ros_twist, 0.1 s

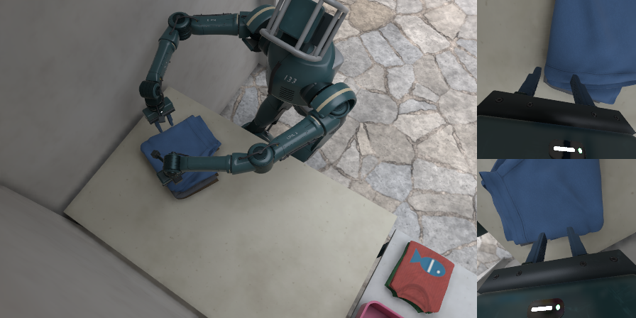R 557 -159 143, 4 20 -98, 100 5 5, 40. L 642 36 105, 12 -20 -97, -99 -7 -10, 58. Base. Camera 650 626 1498, -18 -34 -92, -84 54 -4

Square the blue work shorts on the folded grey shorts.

right_twist: {linear: {x: 0.000, y: 0.000, z: 0.000}, angular: {x: 0.00, y: 0.00, z: 0.00}}
right_gripper: {position: 0.040}
left_twist: {linear: {x: -0.034, y: -0.015, z: 0.055}, angular: {x: -0.16, y: 0.05, z: 0.02}}
left_gripper: {position: 0.094}
cmd_vel: {linear: {x: 0.000, y: 0.000}, angular: {z: 0.00}}
